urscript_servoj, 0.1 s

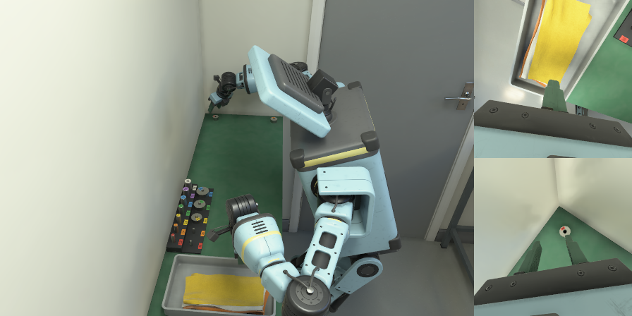R joints 99 81 -88 83 -115 59 -127, 511 -665 93, 38 -34 -86, -67 -74 -1, 47. L joints 105 78 -80 142 -87 94 -106, 304 309 152, 0 0 -100, 16 -99 0, 0. Torso joints 455. Base. Camera 244 1122 1148, 7 -79 -60, -100 -9 0
servoj([1.7268, 1.4115, -1.5423, 1.4451, -2.0008, 1.0262, -2.2215]) # right
rq_move(145) # right
servoj([1.8377, 1.3674, -1.3950, 2.4859, -1.5149, 1.6363, -1.8571]) # left
rq_move(255) # left
set_torso([0.455])
set_base([0.000, 0.000, 0.0000])

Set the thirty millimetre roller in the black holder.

servoj([1.7070, 1.3856, -1.5423, 1.3383, -1.9732, 0.9912, -2.2585]) # right
servoj([1.8390, 1.3676, -1.3939, 2.4862, -1.5136, 1.6372, -1.8567]) # left
